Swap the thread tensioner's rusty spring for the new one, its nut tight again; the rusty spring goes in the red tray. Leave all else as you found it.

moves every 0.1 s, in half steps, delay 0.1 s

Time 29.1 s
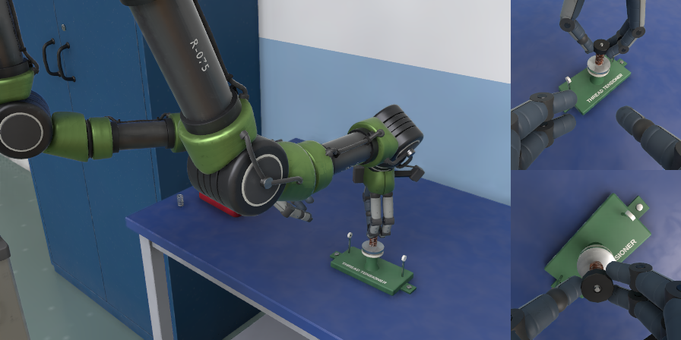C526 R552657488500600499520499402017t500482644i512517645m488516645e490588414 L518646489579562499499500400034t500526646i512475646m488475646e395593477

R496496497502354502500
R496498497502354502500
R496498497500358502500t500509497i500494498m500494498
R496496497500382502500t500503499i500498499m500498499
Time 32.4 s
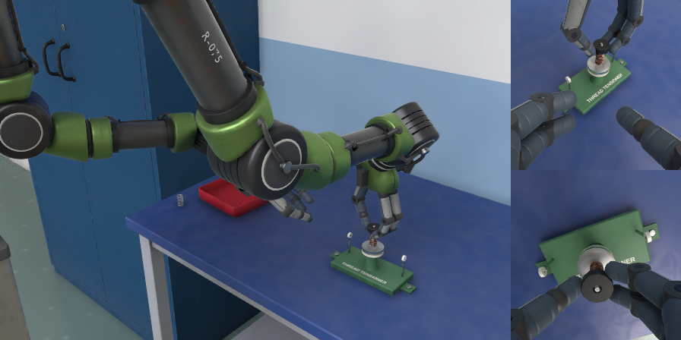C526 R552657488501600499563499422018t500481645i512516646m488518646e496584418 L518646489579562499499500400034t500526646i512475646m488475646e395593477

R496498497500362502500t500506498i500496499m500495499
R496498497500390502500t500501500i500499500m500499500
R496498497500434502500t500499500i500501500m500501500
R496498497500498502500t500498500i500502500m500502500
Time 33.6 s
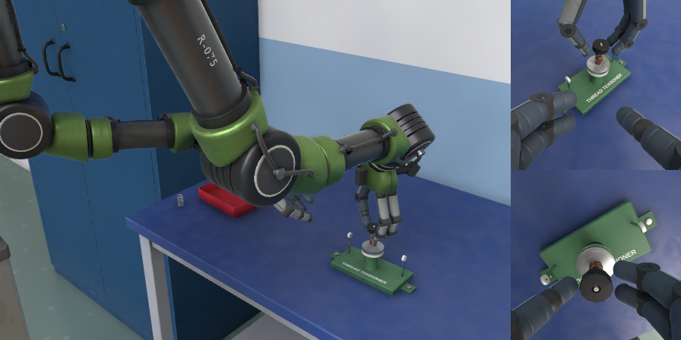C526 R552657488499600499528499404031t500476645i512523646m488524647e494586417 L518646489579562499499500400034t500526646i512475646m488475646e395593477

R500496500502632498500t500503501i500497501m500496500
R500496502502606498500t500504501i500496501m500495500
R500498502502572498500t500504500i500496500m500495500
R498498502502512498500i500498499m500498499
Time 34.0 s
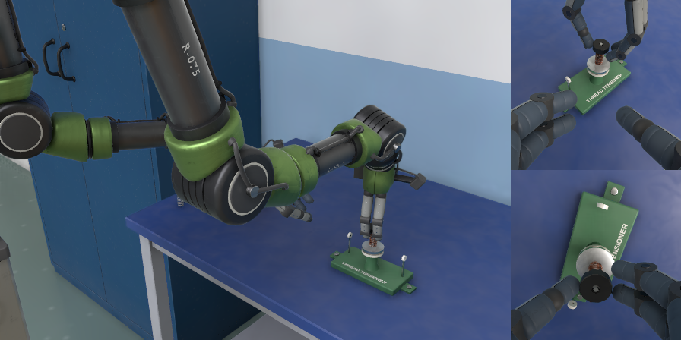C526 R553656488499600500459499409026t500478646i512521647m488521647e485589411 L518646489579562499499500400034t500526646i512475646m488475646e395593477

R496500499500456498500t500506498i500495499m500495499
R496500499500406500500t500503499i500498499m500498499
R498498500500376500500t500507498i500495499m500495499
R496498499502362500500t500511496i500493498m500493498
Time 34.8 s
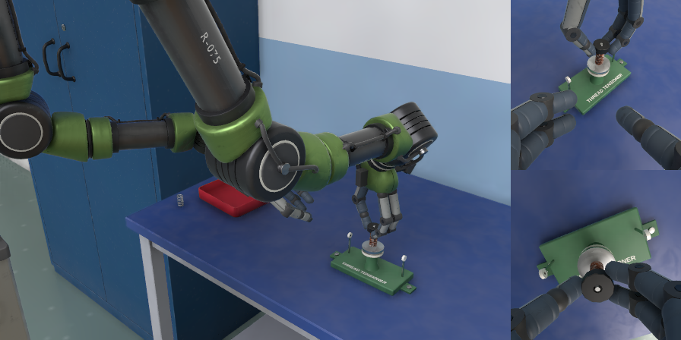C526 R552657488501600499559499419017t500482645i512516646m488517646e496585418 L518646489579562499499500400034t500526646i512475646m488475646e395593477

R496496497502358502500t500508497i500495498m500494498
R496496497500384502500t500503499i500498499m500498499
R496496497500422502500t500499500i500501500m500501500
R498498498498486502500t500498500i500502500m500502500
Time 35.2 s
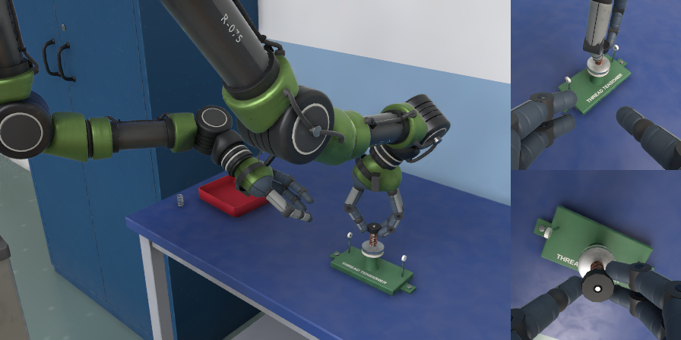C526 R552656488500600501598500481018t500482645i512517646m488517646e506577428 L518646489579562499499500400034t500526646i512475646m488475646e395593477

R498498498498544502500t500497500i500503500m500503500
R498498498500594500500t500496500i500504500m500504500
R498498500500624500500i500504500
R498498500500638500500t500498500i500503500m500503500
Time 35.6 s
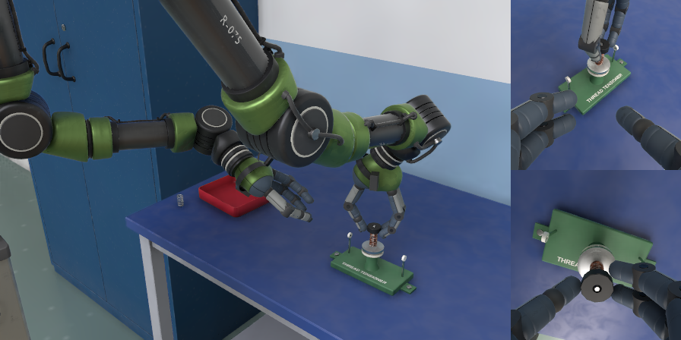C526 R552656488500600500591500458026t500478645i512520646m488521646e506577427 L518646489579562499499500400034t500526646i512475646m488475646e395593477

R498498500502644500500t500499500i500502500m500502500
R498498500502644500500t500499500i500502500m500502500
R498498500502644500500t500498500
R500496502502640500500
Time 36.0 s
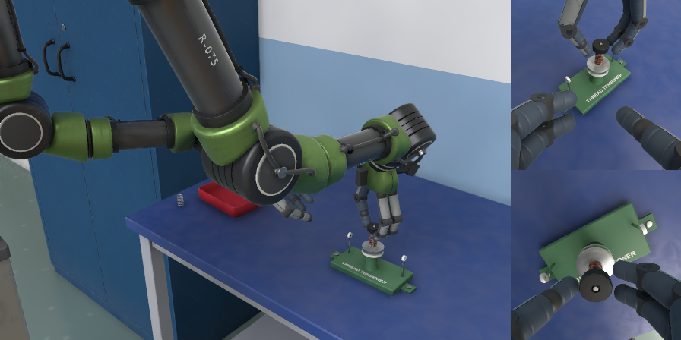C526 R552657488500600499532499405030t500476645i512523646m488523646e495585417 L518646489579562499499500400034t500526646i512475646m488475646e395593477

R500496502502636498500t500501501i500499501m500498501
R500496502502612498500t500504501i500496501m500496501
R500498502502582498500
R498498502502524498500t500505500i500495500m500495500
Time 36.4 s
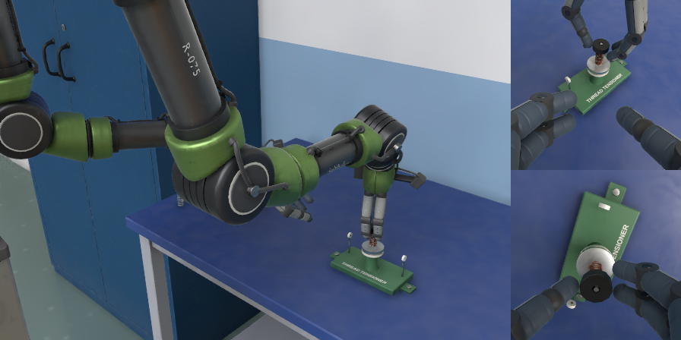C526 R553656488499600499461499408027t500477646i512522647m488522647e485589411 L518646489579562499499500400034t500526646i512475646m488475646e395593477

R496500499500466500500t500504499i500497499m500496499
R496500497500414500500t500502500i500498500m500498500
R496498497500382500500m500499500
R496498499502364500500t500502500
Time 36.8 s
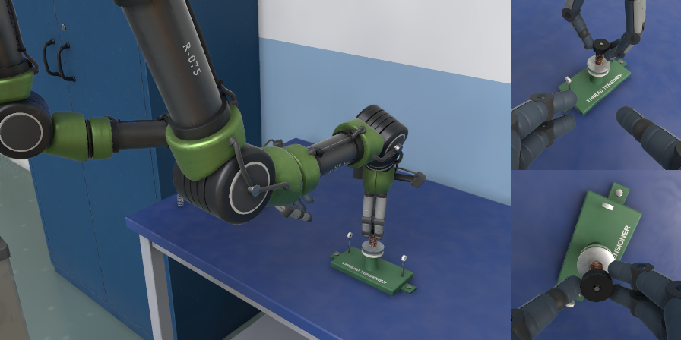C526 R552656488499600499479499402022t500480646i512519647m488518647e486589412 L518646489579562499499500400034t500526646i512475646m488475646e395593477

R496498499502356500500i500499500
R496498501504354501500t500503499
R496496499502354500500t500503499
R496496497502354502500t500503499
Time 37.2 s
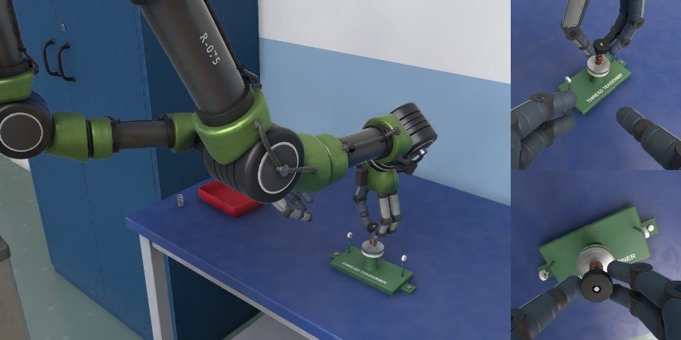C526 R552657488500600499556499417021t500480646i512518647m488518647e495585417 L518646489579562499499500400034t500526646i512475646m488475646e395593477

R496496497500356502500t500500499i500502500m500502500
R496496497500380502500t500495499i500507499m500508499
R496496497500412502500t500494499m500507499
R496496497500474502500t500495500i500504500m500505500
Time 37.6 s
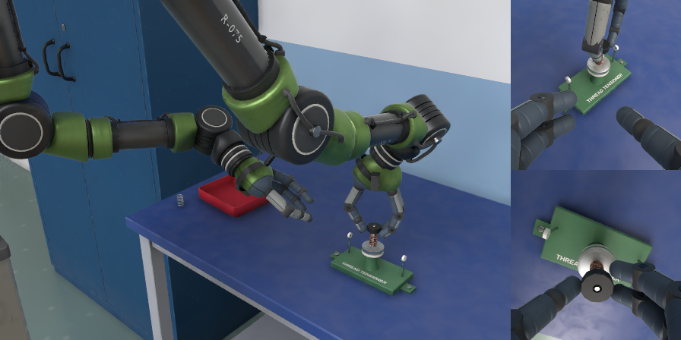C526 R552657487500600500598500479026t500478645i512522646m488521646e506577428 L518646489579562499499500400034t500526646i512475646m488475646e395593477

R498496500500532500500
R498498500500586500500
R500498500500620500500
R500498500500638500500m500499500
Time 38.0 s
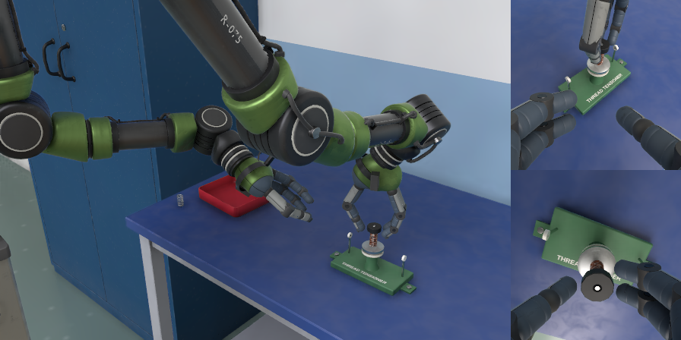C526 R552656488500600500592500462033t500475645i512524647m488525647e506577427 L518646489579562499499500400034t500526646i512475646m488475646e395593477

R498498500502644500500
R498498502502644500500
R498498502502644500500
R498496502502642500500
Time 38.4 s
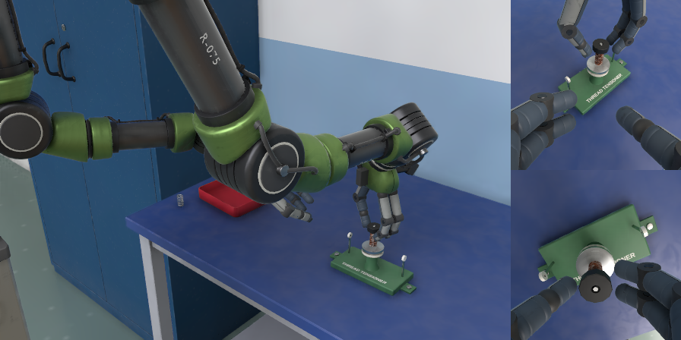C526 R552656488500600499536499407032t500475645i512524647m488524647e495585417 L518646489579562499499500400034t500526646i512475646m488475646e395593477

R498496500502638498500i500499500m500499500
R500496502502618498500t500504501i500495500m500495500
R500498502502590498500
R500498502502556498500t500504500i500495500m500495500
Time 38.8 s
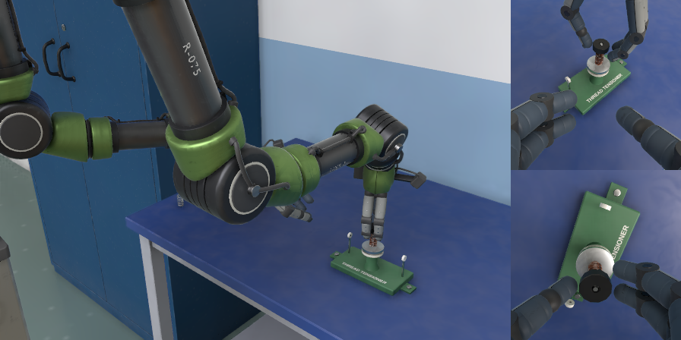C526 R552656488499600499463499407029t500476646i512522647m488522647e486589412 L518646489579562499499500400034t500526646i512475646m488475646e395593477

Ri500498500m500499500
R498498500500512498500t500506498i500496499m500496499
Rt500510497i500493498m500493498
R498498500t500513496i500490497m500490497
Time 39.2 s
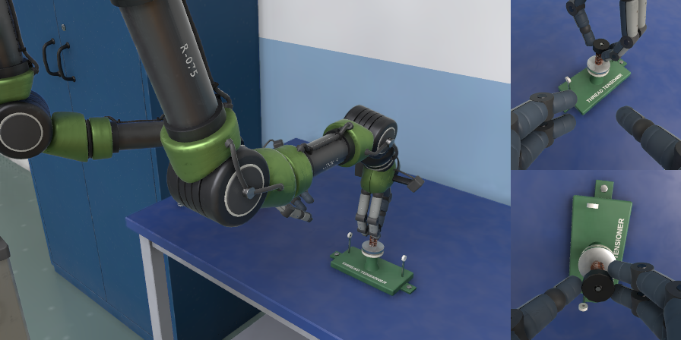C526 R553656488500600500447500415021t500481645i512519647m488519646e484590411 L518646489579562499499500400034t500526646i512475646m488475646e395593477

Rt500511496
R498498500500492500500t500511496i500490497m500490497
R496498497500464500500t500510497m500491497
R496498497500430500500t500509497i500491497
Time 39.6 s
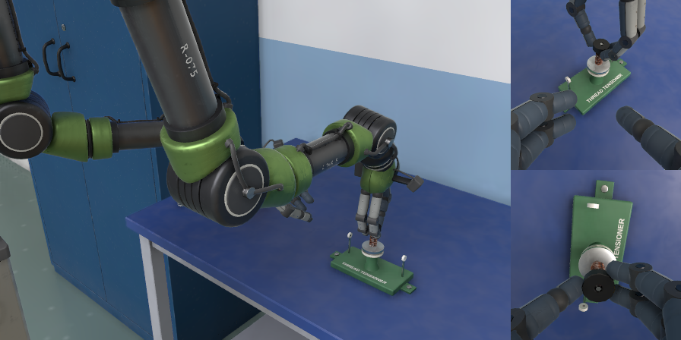C526 R553656488500600500448500414018t500482645i512518646m488517646e484590411 L518646489579562499499500400034t500526646i512475646m488475646e395593477

R496498497500396500500t500508497i500492498m500493498
R496498499500372500500t500508497i500494498m500495498
R496498499502360500500t500507498i500495499m500496499
R496498499502354502500t500507498
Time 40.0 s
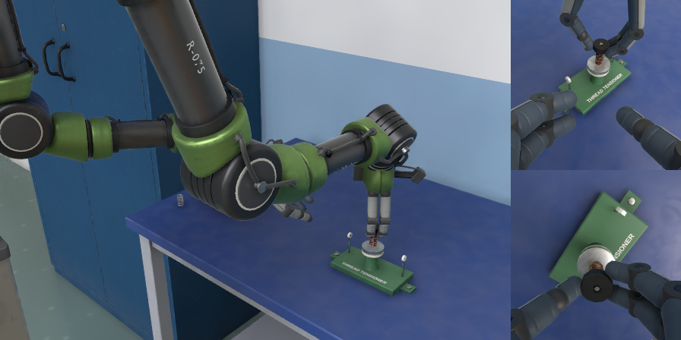C526 R552656488500600499503499400018t500481645i512517646m488516646e488588413 L518646489579562499499500400034t500526646i512475646m488475646e395593477

R496498499502354502500
R496498497502354502500i500495498m500496499
R496498497502354502500t500506498m500497499
R496498497502362502500t500504499i500497499m500498499
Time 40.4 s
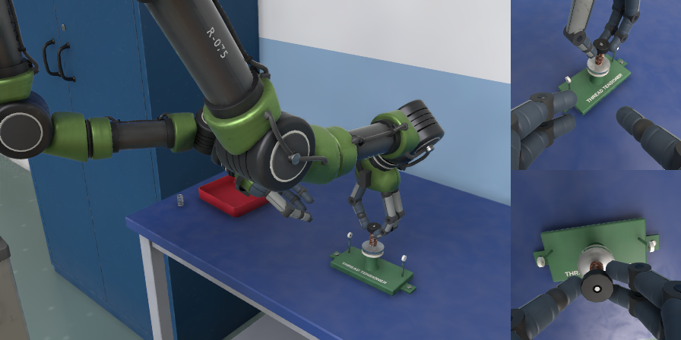C526 R552656488501600500576499435019t500481645i512517647m488516646e499583421 L518646489579562499499500400034t500526646i512475646m488475646e395593477

R496498497500388502500t500501500i500499500m500499500
R496498497500428502500t500499500i500501500m500501500
R496498497500492502500t500498500i500502500m500502500
R498498498500550500500t500497500i500503500m500504500
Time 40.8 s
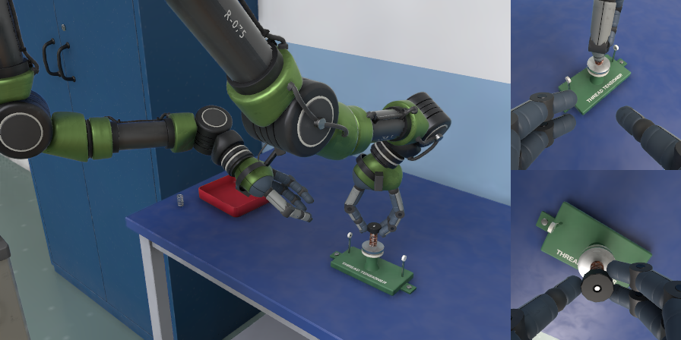C526 R552656488500600500599500489021t500480645i512518647m488517646e508575430 L518646489579562499499500400034t500526646i512475646m488475646e395593477

R498498498498598500500t500495500i500505500m500506500
R498498500498626500500i500506500
R498498500500640500500t500498500i500504500
R498498502502644500500t500499500
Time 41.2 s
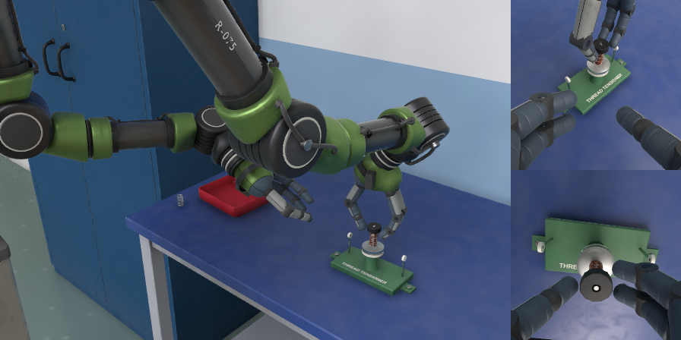C526 R552656488500600499580499440031t500475645i512523647m488523646e503580424 L518646489579562499499500400034t500526646i512475646m488475646e395593477

R498498500502644500500m500501500
R498496502502644500500
R500496500502640498500
R500496502502634498500t500503500i500496500m500497500
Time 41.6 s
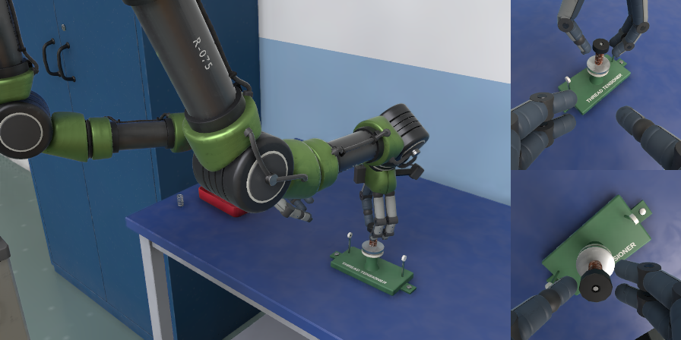C526 R552656487499600499510499400032t500475645i512524647m488524646e492587415 L518646489579562499499500400034t500526646i512475646m488475646e395593477

R500498502502610498500t500504500i500495500m500495500
R500498502502578498500t500504500i500495500
R498498502502518498500t500504500i500496500m500496500
R496500499500460498500t500503499i500497499m500498499
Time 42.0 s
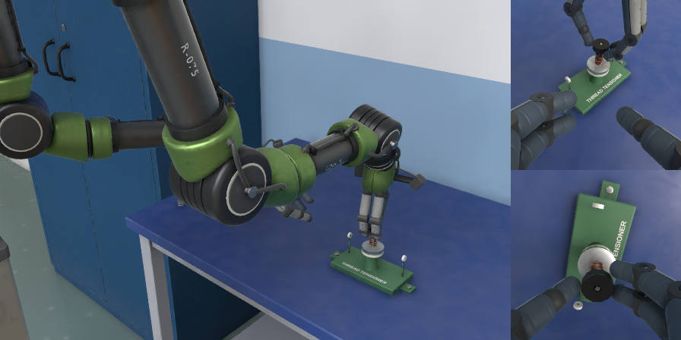C526 R553656488499600500453500412024t500479645i512520647m488520647e485589411 L518646489579562499499500400034t500526646i512475646m488475646e395593477

R496500499500410500500t500507498i500494498m500495498
R496498499500378500500t500511496i500492497m500492497
R496498499502362500500t500512496i500492498m500492498
R496498499502356500500i500493498m500492498
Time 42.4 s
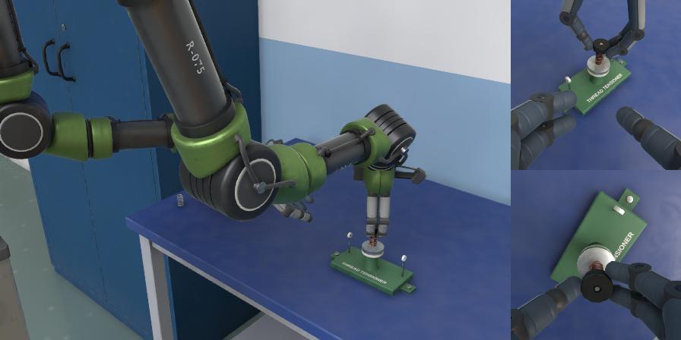C526 R552656488500600499499499400019t500481645i512516646m488517645e488589413 L518646489579562499499500400034t500526646i512475646m488475646e395593477

R496496497502354502500
R496496497502354502500
R496498497502354502500
R496496497502358502500t500509497i500494498m500494498
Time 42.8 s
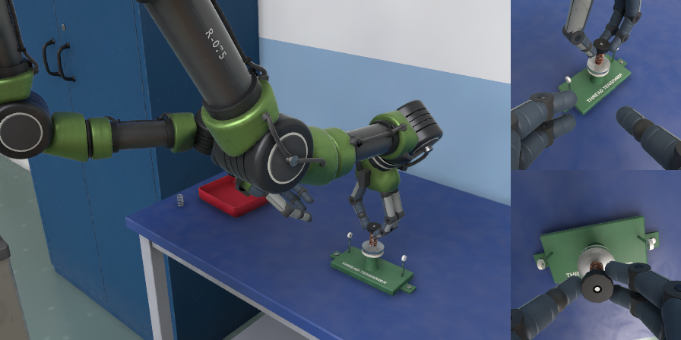C526 R552656488501600500573499432018t500481645i512516646m488517646e498583420 L518646489579562499499500400034t500526646i512475646m488475646e395593477

R497496496500382502500t500503499i500498499m500498499
R497496496500416502500t500499500i500501500m500501500
R496498497500478502500t500498500i500502500m500502500
R498498498500538502500t500497500i500503500m500503500
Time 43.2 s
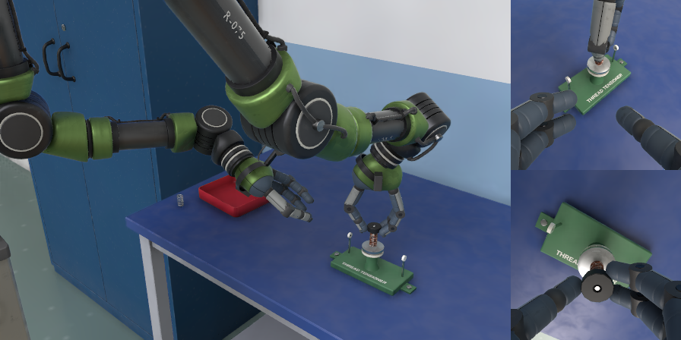C526 R552656488500600501599500488021t500480645i512518646m488518646e507575429 L518646489579562499499500400034t500526646i512475646m488475646e395593477

R498498498498590500500t500497500i500503500m500503500
R498498500498622500500t500498500
R498498500500638500500t500498500i500504500m500503500
R498498502502644500500
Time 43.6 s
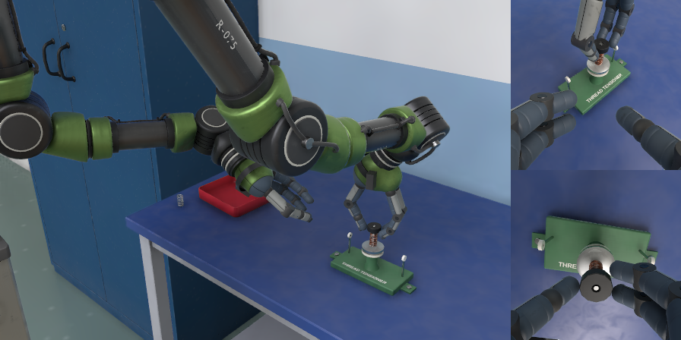C526 R552656488500600499582499443027t500477645i512521646m488521646e503579425 L518646489579562499499500400034t500526646i512475646m488475646e395593477

R498496500502644500500m500502501
R498496502502644500500t500499501
R498496500502642500500
R500498502502636498500t500500501i500500501m500498500
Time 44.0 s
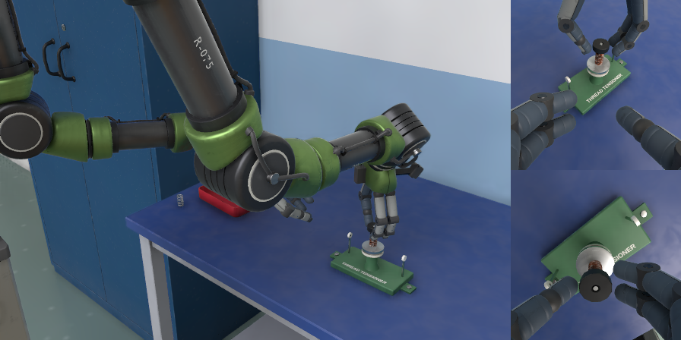C526 R552656488499600499514499401031t500475645i512523646m488524647e492587415 L518646489579562499499500400034t500526646i512475646m488475646e395593477

R500498502502614498500t500505500i500496501m500495500
R500496502502586498500m500495500
R498496502502530498500t500505500i500495500m500496500
R496500499500472498500t500504499i500497499m500497499
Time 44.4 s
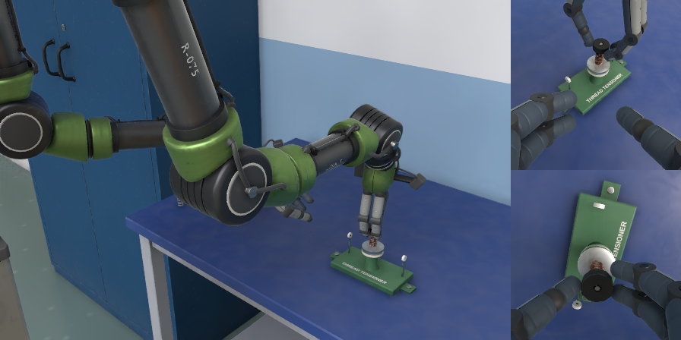C526 R553656488499600500454499411024t500479646i512520647m488520647e485589411 L518646489579562499499500400034t500526646i512475646m488475646e395593477

R496500499500418500500t500501500i500498500m500499500
R496500499500384500500t500503499i500497499m500497499
R496498499502366500500t500507498i500495499m500495499
R496498499502358500500t500510497i500493498m500493498
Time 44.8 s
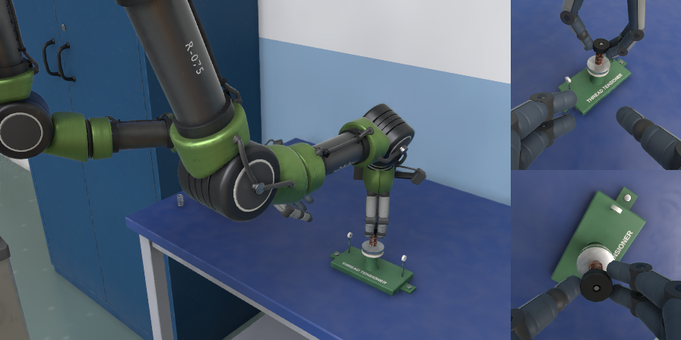C526 R552656488500600499496499400020t500480645i512517646m488518646e487589412 L518646489579562499499500400034t500526646i512475646m488475646e395593477

R496498499504354501500t500508498i500496499m500495499
R496498499502354502500t500506498i500497499m500497499
R496498497502354502500t500505498i500498499
R496498497502356502500t500503499i500499499m500498499
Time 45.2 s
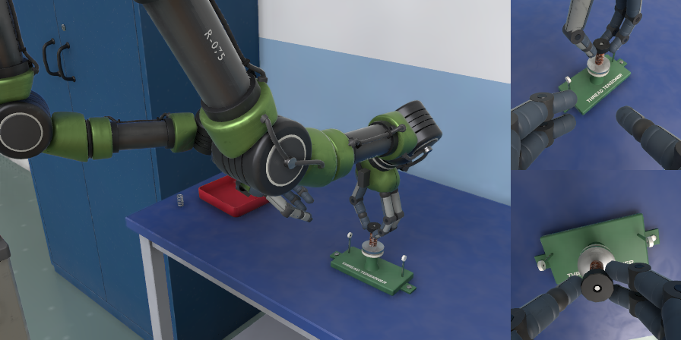C526 R552656488501600499570499429018t500482645i512517646m488517646e498584419 L518646489579562499499500400034t500526646i512475646m488475646e395593477

R496496497502376502500t500501500i500499500m500499500
R496496497500408502500t500500501i500499500m500500501
R498496498500466502500t500498500i500501500m500501500
R498498500500526500500t500497500i500503500m500503500
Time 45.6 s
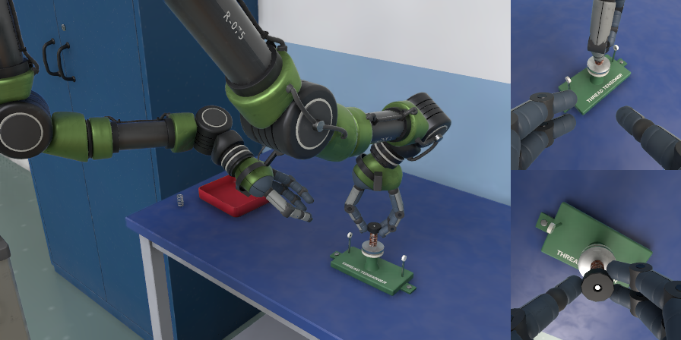C526 R552656488500600500599500487020t500481646i512518646m488518647e507575429 L518646489579562499499500400034t500526646i512475646m488475646e395593477

R498498500500582500500t500496500i500504500m500504500
R498498500500618500500t500496500i500505500m500506500
R500498500500636500500t500497500i500504500m500504500
R498498500500642500500
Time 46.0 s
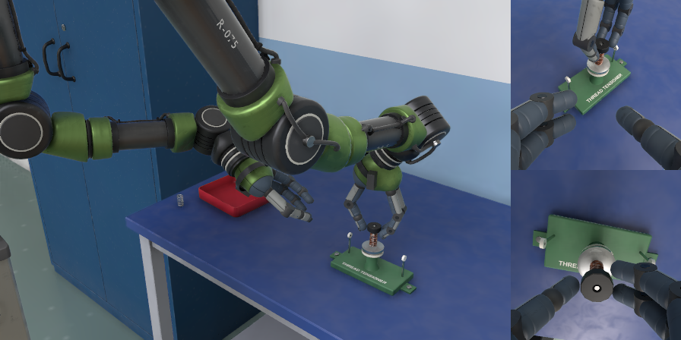C526 R552656488500600499584500446029t500476646i512522646m488522647e504579425 L518646489579562499499500400034t500526646i512475646m488475646e395593477

R498498500502644500500t500499500
R498496502502646500500
R498496502502642500500
R500496502502638498500
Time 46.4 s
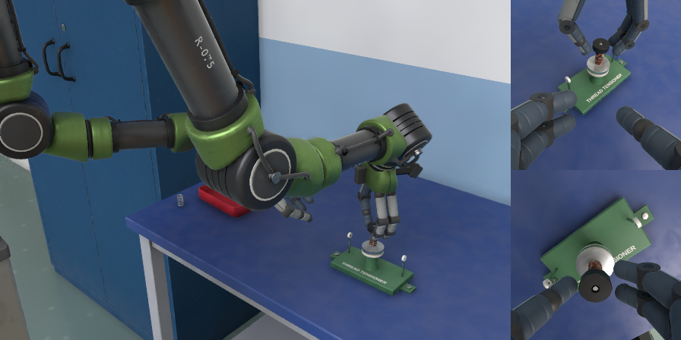C526 R552656488499600499518499402032t500475646i512524646m488524647e493586415 L518646489579562499499500400034t500526646i512475646m488475646e395593477

R500498502502620498500t500505500i500495500m500495500
R500498502502592498500
R500496502502560498500t500505500m500495500
R498498500502532498500i500499500m500498500
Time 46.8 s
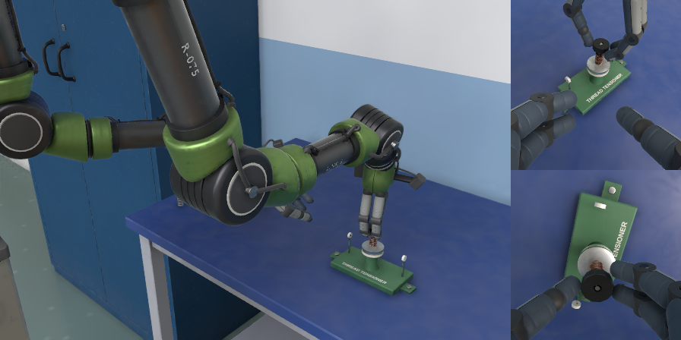C526 R553656488499600500455499411024t500479646i512520646m488520647e485589411 L518646489579562499499500400034t500526646i512475646m488475646e395593477

Rt500507498i500496499m500495499
Rt500511496i500492498m500492498
Rt500513495i500490497m500490497
Rt500511496i500492497m500492497
hold
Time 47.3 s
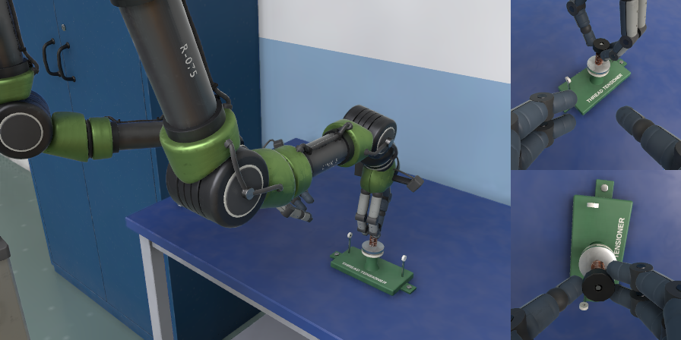C526 R553656488500600501447500415019t500482645i512518646m488518646e483590411 L518646489579562499499500400034t500526646i512475646m488475646e395593477

Rt500509497i500493498m500493498
Ri500494498m500494498
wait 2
R496498497498468500500
R496498497498434500500t500508497
R496498497500396500500
R496498497500374500500
R496498497502360500500t500510496i500493498
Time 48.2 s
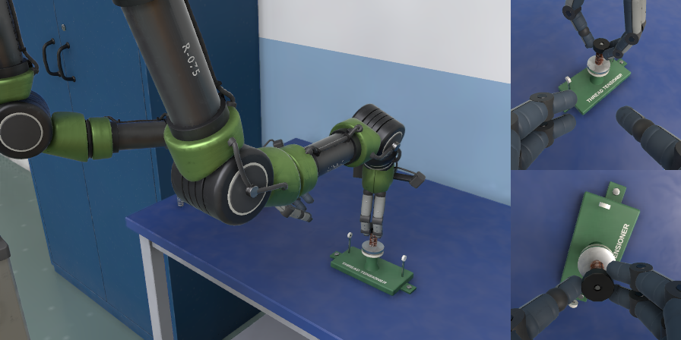C526 R552656488500600499473499404019t500481645i512518646m488517646e486589412 L518646489579562499499500400034t500526646i512475646m488475646e395593477

R496498497502354500500t500512496i500493498m500494498
R496498497502352502500t500513496i500492498m500493498
R496496497502352502500
R497496496502352502500i500491497
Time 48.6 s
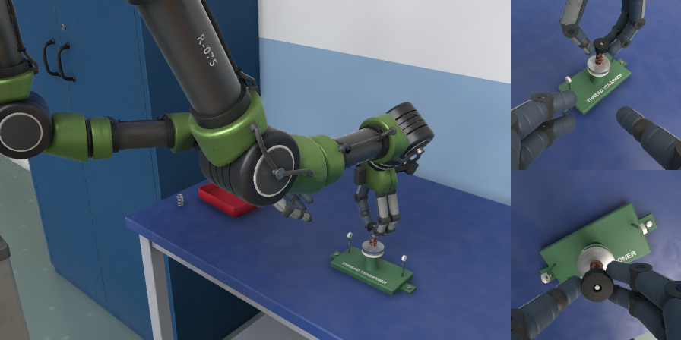C526 R552656488501600499550499413018t500481645i512517646m488516646e495585418 L518646489579562499499500400034t500526646i512475646m488475646e395593477

R497496496501358504500t500509497i500493498m500495498
R497496496499384504500t500503499i500498499m500498499
R497496496499422504500t500499500i500501500m500501500
R496498497500484502500t500498500i500502500m500502500
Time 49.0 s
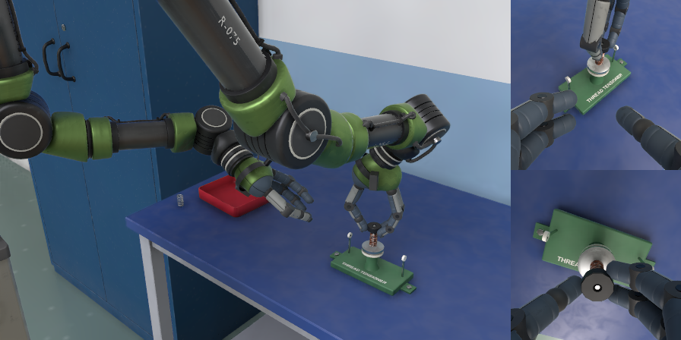C526 R552656488500600500597500475019t500481645i512518646m488517646e506577428 L518646489579562499499500400034t500526646i512475646m488475646e395593477

R496498497500542500500t500497500i500503500m500503500
R498498498500594500500t500496500i500504500m500504500
R498498500500624500500
R498498500500638502500m500504500
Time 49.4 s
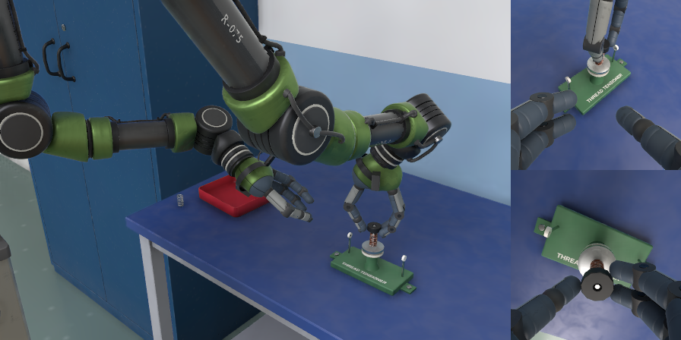C526 R552656487500600500594500467025t500478645i512521646m488520646e505578426 L518646489579562499499500400034t500526646i512475646m488475646e395593477

R498498502500642500500i500502500
R498498502502644500500t500499500
R498498502502646500500
R498498500502644500500m500501500
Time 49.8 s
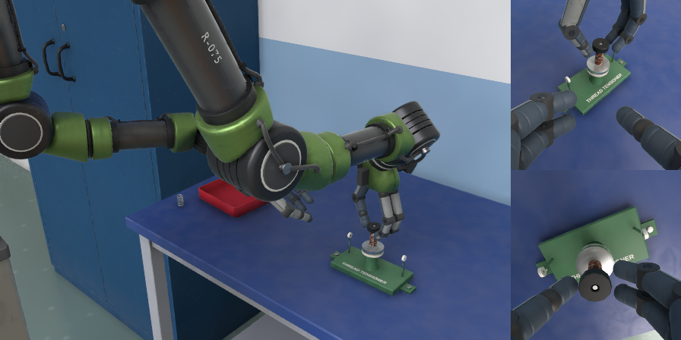C526 R552656487500600499542499409031t500475645i512524646m488523646e495585417 L518646489579562499499500400034t500526646i512475646m488475646e395593477

R500496500502638498500t500503500i500497500m500497500
R500496502502612498500t500505500i500495500m500496500
R500496502502578498500
R498498502502520498500t500502500i500499500m500499500
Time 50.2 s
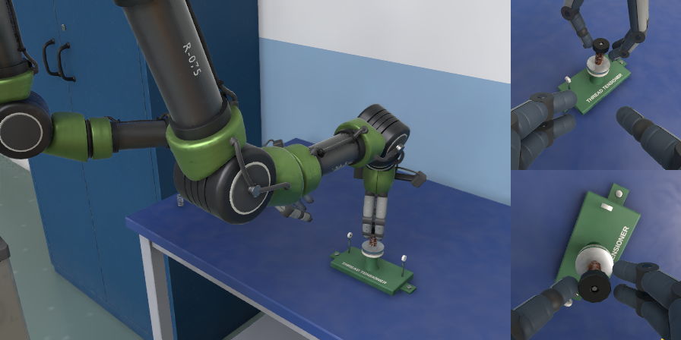C526 R552656487499600499466499406028t500477645i512522646m488522646e485589411 L518646489579562499499500400034t500526646i512475646m488475646e395593477

R496500499500462498500t500504499i500498500m500498500
R496500497500410500500t500508497i500494498m500494498
R496498499500378500500t500512495i500491497m500491497
R496498499502362500500t500512495i500492497m500492497
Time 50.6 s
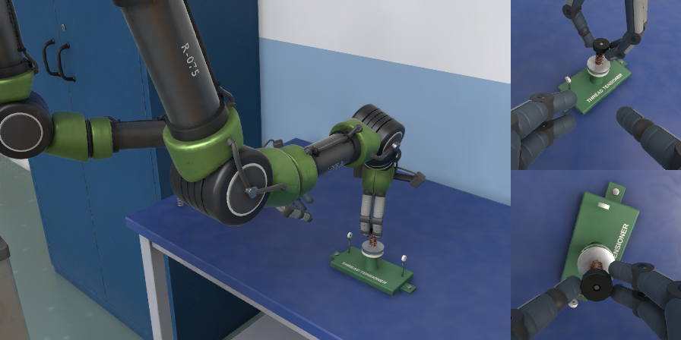C526 R552656488500600499472499404021t500480645i512518646m488519646e486589411 L518646489579562499499500400034t500526646i512475646m488475646e395593477

R496498499502356500500t500512496m500493498
R494496497502354502500
R494496497502352502500
R497496496502352502500m500492498
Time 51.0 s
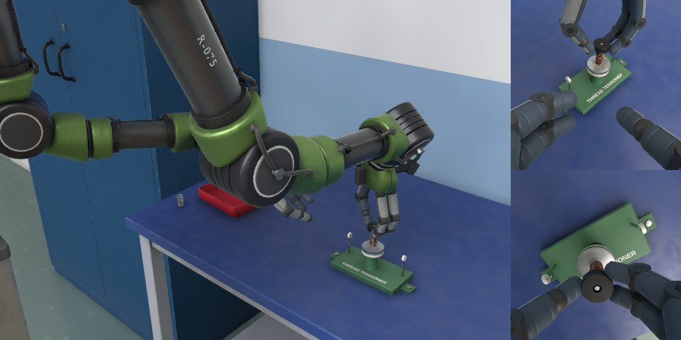C526 R552656488501600499548499413018t500481644i512516645m488517645e495585417 L518646489579562499499500400034t500526646i512475646m488475646e395593477

R497496496502356502500t500509497i500495499m500494498
R497496496499382504500t500503499i500498499m500498499
R497496496499418504500t500499500i500501500m500501500
R497496496498480502500t500498500i500502500m500502500
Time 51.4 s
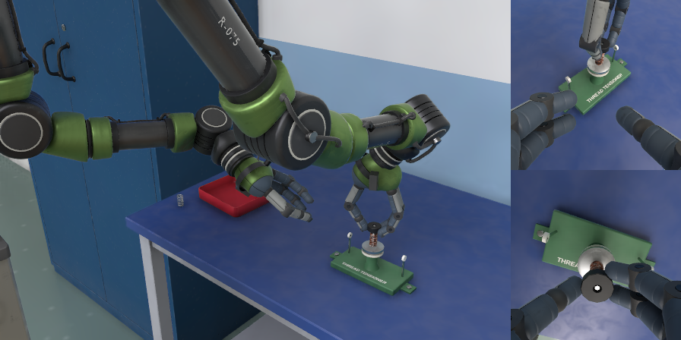C526 R552656488501600501597499474019t500481644i512516645m488518646e506577427 L518646489579562499499500400034t500526646i512475646m488475646e395593477

R496498497498538500500t500497500i500503500m500503500
R496498497498590500500
R498498498500622500500
R498498500502638500500
